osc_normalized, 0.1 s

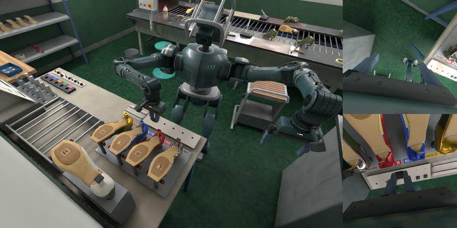R 465 -133 988, -1 0 -100, -20 -98 0, 19. L 535 393 1127, 0 0 -100, 0 -100 0, 110. Base. Camera 970 127 1620, -65 -22 -72, -35 94 3

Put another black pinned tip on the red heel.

[0.072, 0.074, 0.057, 0.000, 0.000, 0.000, 0.99, 0.000, 0.000, 0.000, 0.000, 0.000, 0.000, -1.00, 0.000, 0.000, 0.000]
